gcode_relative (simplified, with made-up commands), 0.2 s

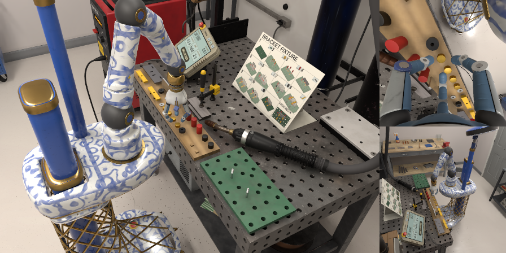R 334 105 76, -1 0 -100, -55 84 1, 40, tips 0 -28 146, 24 14 147, -24 14 147. Base. Camera -161 -922 1031, 36 66 -66, 88 -47 0

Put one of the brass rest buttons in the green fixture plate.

G91 G1 X0.0 Y0.2 Z-10.0 A0.0 B0.0 C0.0 S40.2
